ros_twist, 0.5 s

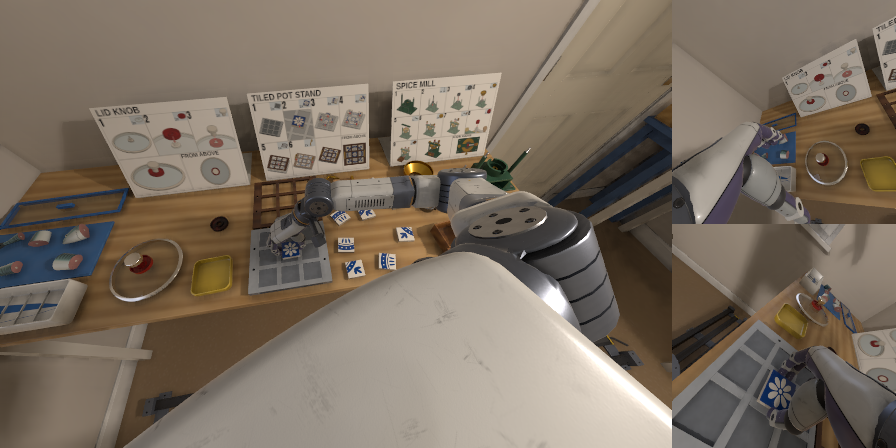R 437 -101 51, -1 0 -100, 40 92 0, 48, tips 15 15 125, 24 78 125, 7 78 125, -10 43 56, -22 42 51. L 522 276 448, 0 0 -100, -100 0 0, 96, tips 15 12 123, 21 -106 124, 4 -106 125, -13 -107 122, -28 -104 102. Base. Head -35 57. Camera 107 -40 661, 44 -31 -84, -57 -82 0

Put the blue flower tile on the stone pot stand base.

right_twist: {linear: {x: 0.005, y: 0.011, z: -0.007}, angular: {x: 0.00, y: -0.01, z: -0.04}}
right_gripper: {position: 0.033}
right_thumb: {thumb_x: 0.000, thumb_y: 0.000, thumb_z: 0.000}
right_index: {index_x: 0.000, index_y: 0.000, index_z: 0.000}
right_middle: {middle_x: 0.000, middle_y: 0.000, middle_z: 0.000}
right_ring: {ring_x: 0.000, ring_y: 0.000, ring_z: 0.000}
right_little: {little_x: 0.000, little_y: 0.000, little_z: 0.000}
left_twist: {linear: {x: 0.000, y: 0.000, z: 0.000}, angular: {x: 0.00, y: 0.00, z: 0.00}}
left_gripper: {position: 0.096}
left_thumb: {thumb_x: 0.000, thumb_y: 0.000, thumb_z: 0.000}
left_index: {index_x: 0.000, index_y: 0.000, index_z: 0.000}
left_middle: {middle_x: 0.000, middle_y: 0.000, middle_z: 0.000}
left_ring: {ring_x: 0.000, ring_y: 0.000, ring_z: 0.000}
left_little: {little_x: 0.000, little_y: 0.000, little_z: 0.000}
cmd_vel: {linear: {x: 0.000, y: 0.000}, angular: {z: 0.000}}
head: {pan: 0.00, tilt: 0.00}
